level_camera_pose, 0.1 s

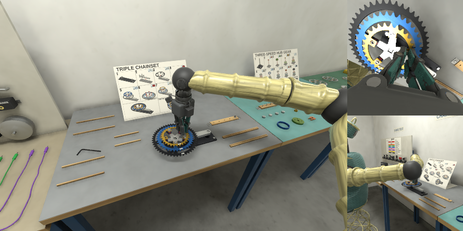R 38 447 515, 0 100 0, 80 0 61, 8. Base. Camera 1384, 0 59 81, 100 0 0
R509612379500600500580500561008 B500500500

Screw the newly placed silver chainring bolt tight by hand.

R509612378500600500593500536000
